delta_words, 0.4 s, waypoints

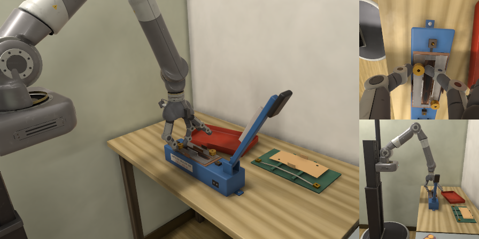R -35 491 968, 0 100 0, 78 0 62, 22, tips 0 -25 177, 30 124 157, 0 21 178, -30 124 157. Base. Camera 593, -3 38 93, 100 8 0

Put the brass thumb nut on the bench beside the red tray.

R right 0 close 18t500521492i500491507m500472487r500491507 B500500500
